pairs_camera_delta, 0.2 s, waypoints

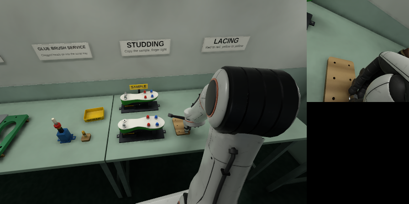R 214 169 895, 0 75 66, 39 -61 69, 6, tips 21 51 177, 34 78 179, 9 79 178, -14 57 94, -30 56 85. Base. Camera 761, 0 -75 -67

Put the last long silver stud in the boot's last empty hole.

position x=+0 y=+0 z=+0 rotation rx=+0.0 ry=+0.1 rz=+0.1 grip=-6 thumb thumb_x=+1 thumb_y=+5 thumb_z=-1 index index_x=+0 index_y=-2 index_z=+0 middle middle_x=+0 middle_y=-3 middle_z=-1 ring ring_x=+0 ring_y=+0 ring_z=-4 little little_x=+1 little_y=+0 little_z=-4 | base forward=+1 left=+1 turn_left=+0.0
